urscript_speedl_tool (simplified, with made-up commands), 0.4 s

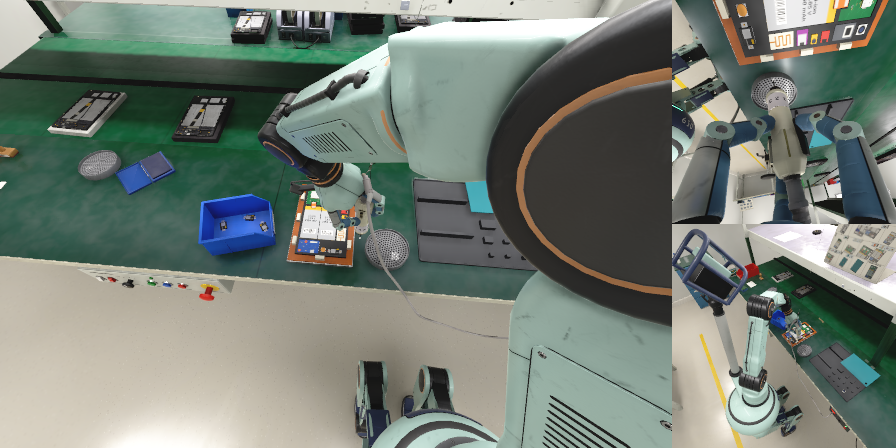R 54 478 327, 44 89 8, 58 -35 74, 30, tips 0 -20 145, 20 12 145, -23 13 145. Base. Head 5 58. Camera 636, 0 85 53, 100 0 0

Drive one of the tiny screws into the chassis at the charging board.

speedl(in_tool([0.132, -0.102, -0.068, -0.01, 0.01, 0.01]), a=5)
rq_move(228)
set_thumb([0.000, 0.000, 0.000])
set_index([0.000, 0.000, 0.000])
set_middle([0.000, 0.000, 0.000])
set_base([0.000, 0.000, 0.000])
set_head([0.00, 0.00])
